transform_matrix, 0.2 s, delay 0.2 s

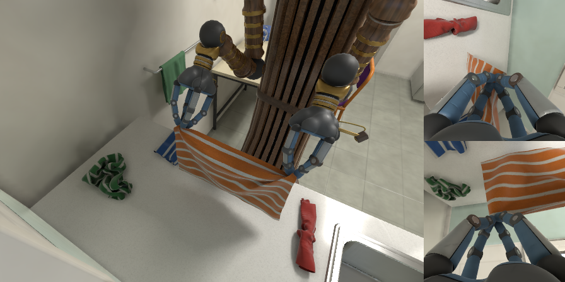R 584 -137 1218, 66 9 -74, 50 68 54, 2, tips 0 -8 178, 14 -1 180, 0 14 180, -14 -2 181. L 533 230 1206, 66 9 -74, 42 77 47, 1, tips 0 10 179, 10 1 178, 0 -11 179, -13 -4 178. Camera 936 250 1701, -53 -40 -75, -61 79 0
right matrix: -0.554 0.503 0.664 0.584 0.728 0.679 0.094 -0.137 -0.404 0.535 -0.742 1.218; gripper: 0.002; thumb: 0.000 -0.008 0.178; index: 0.014 -0.001 0.180; middle: 0.000 0.014 0.180; ring: -0.014 -0.002 0.181
left matrix: -0.618 0.424 0.662 0.533 0.628 0.773 0.091 0.230 -0.473 0.472 -0.744 1.206; gripper: 0.001; thumb: 0.000 0.010 0.179; index: 0.010 0.001 0.178; middle: 0.000 -0.011 0.179; ring: -0.013 -0.004 0.178

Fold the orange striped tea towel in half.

right matrix: -0.553 0.502 0.664 0.584 0.729 0.678 0.094 -0.137 -0.403 0.536 -0.742 1.218; gripper: 0.000; thumb: 0.000 -0.004 0.176; index: 0.005 0.000 0.175; middle: 0.000 0.005 0.175; ring: -0.003 0.000 0.175
left gripper: 0.000; thumb: 0.000 -0.006 0.169; index: -0.011 0.000 0.164; middle: 0.000 0.012 0.164; ring: 0.008 0.000 0.165
